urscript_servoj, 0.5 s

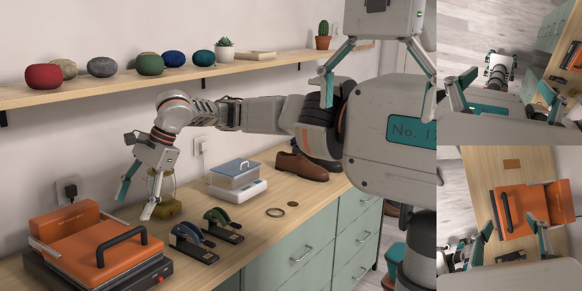R joints 122 110 -111 128 -147 108 160, 382 -623 246, 35 -24 -90, 0 -97 26, 87. L joints 137 1 -86 81 -87 124 -137, 337 -64 551, 0 0 -100, 0 -100 0, 144. Torso joints 327. Camera 980 161 697, -73 -61 -29, -64 77 0
servoj([2.1346, 1.9267, -1.9297, 2.2421, -2.5731, 1.8889, 2.7914]) # right
rq_move(101) # right
servoj([2.3978, 0.0115, -1.4946, 1.4124, -1.5149, 2.1713, -2.3878]) # left
rq_move(0) # left
set_torso([0.327])

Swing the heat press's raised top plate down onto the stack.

servoj([2.1266, 1.8970, -1.7790, 2.2581, -2.5633, 2.0636, 2.7024]) # right
rq_move(97) # right
servoj([2.3977, 0.0121, -1.4940, 1.4138, -1.5151, 2.1702, -2.3863]) # left
